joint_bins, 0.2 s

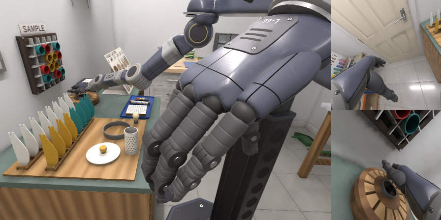R joints 32 52 57 28 -4 -9 -47, 563 -708 33, 25 -36 -90, 61 -66 44, 0, tips 64 96 80, 23 80 105, 5 84 111, -13 78 106, -32 68 91. L joints 86 79 -49 127 83 -99 33, 361 311 359, 0 0 -100, -100 0 0, 96, tips 15 12 123, 21 -106 124, 4 -106 125, -13 -107 122, -28 -104 102. Torso joints 651. Base. Camera 461 433 485, -34 -83 -44, -93 35 5

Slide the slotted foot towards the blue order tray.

133 127 121 118 135 135 126 0 128 128 128 128 128 128 128 128 128 128 128 128 128 128 128 128 128 128 128 128 128 128 255 128 128 128 128 128 128 128 128 128 128 128 128 128 128 128 128 128 128 128
